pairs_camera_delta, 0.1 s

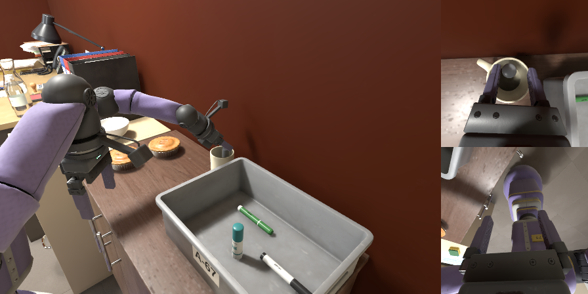R -211 85 457, 0 87 49, -10 49 -87, 68. L 15 -9 859, 62 43 66, 50 43 -75, 40. Camera 542, -1 -87 -50

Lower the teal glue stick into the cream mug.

R: position x=+0 y=+0 z=+0 | L: position x=+3 y=+3 z=-45 rotation rx=+0.0 ry=+2.8 rz=+1.6 grip=+6
